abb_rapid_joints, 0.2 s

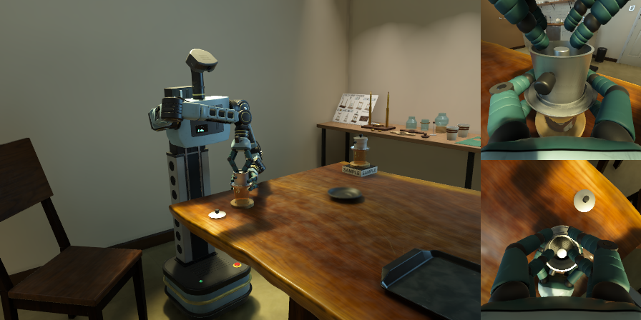R joints 107 19 -107 101 -94 91 40, 477 -81 171, 25 -30 -92, -77 -64 0, 21, tips 19 -19 131, 19 18 131, -19 19 131, -19 -19 131. L joints 3 16 -35 106 -108 25 -147, 466 -72 96, 51 -85 -10, -86 -52 0, 56, tips 19 36 131, 19 -36 131, -19 -40 131, -19 40 131. Torso joints 639. Base. Camera 1710 -1025 609, -77 59 -25, 62 79 -5
T_ROB_R: MoveAbsJ [107.0,19.2,-106.7,100.8,-93.8,91.0,39.7], vmax, fine, tool0;
T_ROB_R: g_MoveTo 20.9;
T_ROB_R: Set_thumb [18.6,-18.6,131.3];
T_ROB_R: Set_index [18.6,18.5,131.3];
T_ROB_R: Set_middle [-18.6,18.8,130.9];
T_ROB_R: Set_ring [-18.6,-18.8,131.2];
T_ROB_L: MoveAbsJ [2.6,16.0,-34.9,105.8,-107.8,25.4,-147.1], vmax, fine, tool0;
T_ROB_L: g_MoveTo 56.2;
T_ROB_L: Set_thumb [18.7,36.0,131.1];
T_ROB_L: Set_index [18.6,-36.4,130.9];
T_ROB_L: Set_middle [-18.6,-40.3,130.9];
T_ROB_L: Set_ring [-18.6,40.2,131.2];
Set_torso [639.4];
Set_base [0.0,0.0,0.0];

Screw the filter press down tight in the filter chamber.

T_ROB_R: MoveAbsJ [107.7,28.1,-106.6,111.4,-101.4,79.4,8.0], vmax, fine, tool0;
T_ROB_R: g_MoveTo 20.8;
T_ROB_R: Set_thumb [18.6,-18.1,131.4];
T_ROB_R: Set_index [18.6,18.7,131.5];
T_ROB_R: Set_middle [-18.6,18.5,130.8];
T_ROB_R: Set_ring [-18.6,-18.5,131.1];
T_ROB_L: MoveAbsJ [2.6,16.1,-34.9,105.8,-107.9,25.4,-147.0], vmax, fine, tool0;
T_ROB_L: g_MoveTo 41.1;
T_ROB_L: Set_thumb [18.7,27.0,130.1];
T_ROB_L: Set_index [19.6,-17.9,127.9];
T_ROB_L: Set_middle [-17.6,-17.8,127.9];
T_ROB_L: Set_ring [-17.6,17.6,127.7];
Set_base [0.1,0.0,0.0];
